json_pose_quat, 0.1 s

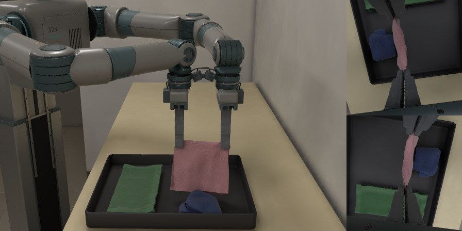R 632 -78 191, 0 -1 -100, 50 -87 1, 4. L 746 -13 189, 1 -2 -100, -50 87 -2, 4. Base. Camera 1202 -1021 653, -50 80 -33, 85 53 -1
{"right": {"position": [0.632, -0.078, 0.191], "rotation": [0.007, 0.967, 0.256, -0.002], "gripper": 0.004}, "left": {"position": [0.746, -0.013, 0.189], "rotation": [0.002, -0.258, 0.966, -0.010], "gripper": 0.004}, "base": [0.000, 0.000, 0.000]}

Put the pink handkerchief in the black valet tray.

{"right": {"position": [0.630, -0.064, 0.156], "rotation": [0.032, 0.964, 0.266, 0.008], "gripper": 0.006}, "left": {"position": [0.744, 0.003, 0.155], "rotation": [0.010, -0.269, 0.962, -0.036], "gripper": 0.006}}
